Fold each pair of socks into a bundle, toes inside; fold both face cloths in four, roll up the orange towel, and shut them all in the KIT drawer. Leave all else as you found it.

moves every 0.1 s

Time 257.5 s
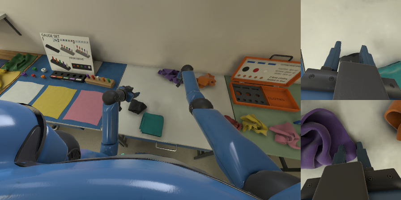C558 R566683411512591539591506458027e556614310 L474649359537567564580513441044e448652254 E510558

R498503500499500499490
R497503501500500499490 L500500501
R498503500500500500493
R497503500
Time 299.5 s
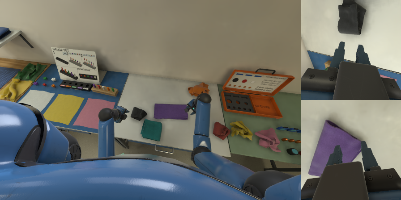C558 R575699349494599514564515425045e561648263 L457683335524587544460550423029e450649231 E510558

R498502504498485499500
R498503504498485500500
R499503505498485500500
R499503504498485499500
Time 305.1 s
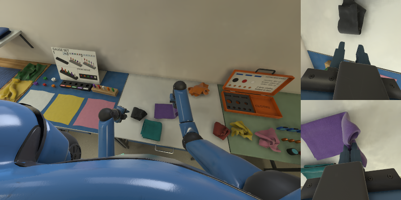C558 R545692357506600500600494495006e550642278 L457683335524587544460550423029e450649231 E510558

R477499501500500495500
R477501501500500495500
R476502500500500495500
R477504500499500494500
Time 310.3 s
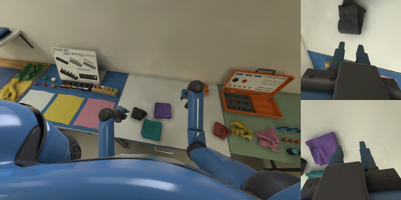C558 R563671359505595531599500484039e555646268 L457683335524587544460550423029e450649231 E510558

R530496502504501499500
R521497502503501499500
R513498501
R506500500
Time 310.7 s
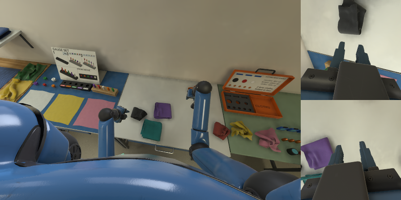C558 R571670360506594534599500483039e558646267 L457683335524587544460550423029e450649231 E510558

hold
R500500500
hold
hold
B500494500
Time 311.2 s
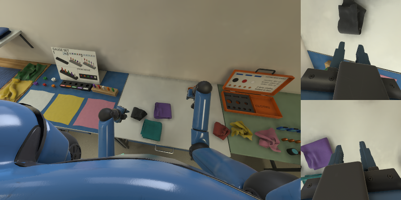C558 R571670360506594534599500483039e558646267 L457683335524587544460550423029e450649231 E510558

B500483500
B500471500
L505498499 B500462500
B500454501
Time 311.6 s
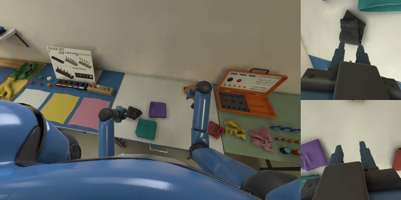C558 R572670360506594534599500483039e557646268 L457683335524587544460550423029e449649232 E510558

B500449501
B501448500
B501450500
B500454501
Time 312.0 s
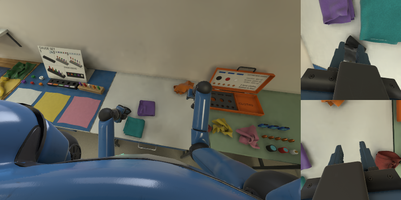C558 R571671360506594534599500483039e555646268 L456683335523587544459550423029e447649232 E510558

B500461501
B500470500
B500481500
B500492500
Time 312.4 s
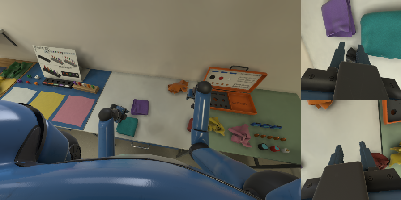C558 R570671360505594534599500483039e556646268 L456682335523587544459550423029e448649232 E510558

hold
hold
hold
hold
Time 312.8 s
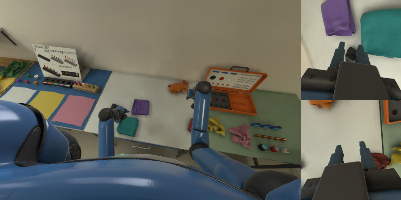C558 R572670360506594534599500483039e560646267 L457683335524587544460550423029e451649231 E510558

hold
hold
hold
hold
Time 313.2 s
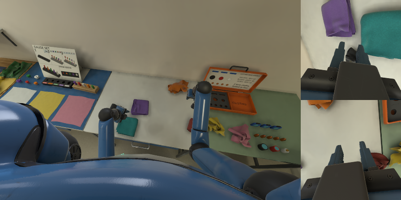C558 R571670360506594534599500483039e558646267 L456683335524587544460550423029e450649232 E510558

hold
R500505500e500505500 L500505500e500505500
R501513500e500513500 L501513500e500513500
R501520499e500519499 L501520499e500519500
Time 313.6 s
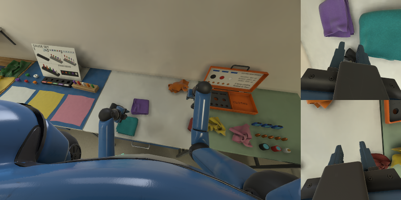C558 R571671360506594534599500483039e558645267 L457683335524587544460550423029e450648232 E510558

R500524500e500521498 L500524500e500520499
R500524500e500521499 L499524500e500520499
R499521500e500520500 L499521500e500520500
R500519500e500520500 L500518500e500520500
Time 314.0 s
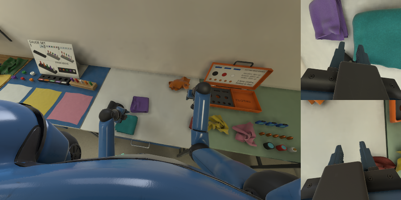C558 R571672360506594534599500483039e558647267 L457684335524587544460550423029e450649231 E510558

R500515500e500519502 L500514500e500520501
R500508499e500514502 L500507500e500515502
hold
R500499500
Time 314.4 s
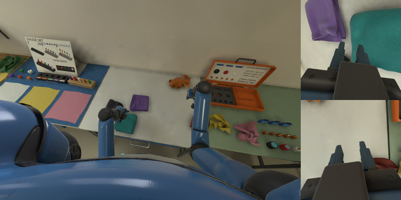C558 R571670360506594534599500483039e558646267 L456682335524587544460550423029e450650231 E510558

hold
hold
R497502508501500500504
R493504516502500500510
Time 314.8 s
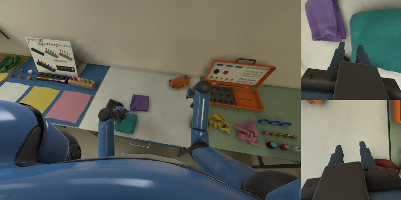C558 R570671363506594535599500483039e558646268 L456682335524587544460550423029e450649232 E510558

R489505525502500500500
R486506531503500499517
R484506534504500499500
R484507534504500500510
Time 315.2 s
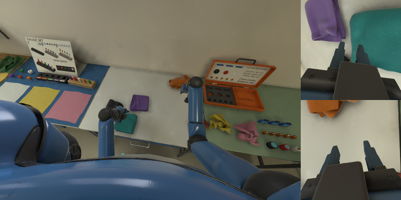C558 R565673374507592538599500483056e557643276 L457682335524587544460550423029e450649231 E510558

R485507534504500500500
R485506533503500499503
R488505527503500499500
R491503519
